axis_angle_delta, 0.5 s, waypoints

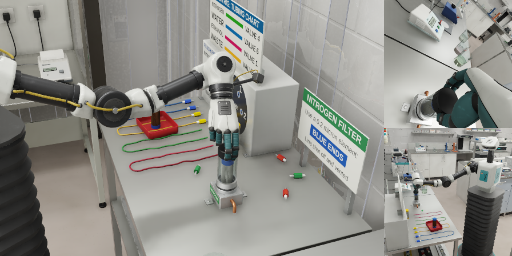R 481 -555 166, 0 0 -100, -67 -74 0, 46, tips 14 16 124, 24 77 125, 6 77 125, -10 43 56, -22 42 51. Base. Camera -372 -1217 865, 63 59 -51, 68 -73 0

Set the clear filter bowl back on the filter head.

position: -0.1 0.0 -0.3; rotation: 0.04 -0.03 -1.00 3.4; gripper: 3.3; thumb: 0.0 -0.1 0.0; index: 0.0 0.1 0.0; middle: 0.0 0.1 0.0; ring: 0.0 0.0 0.0; little: 0.1 -0.1 0.1
base: 0.0 0.0 0.0
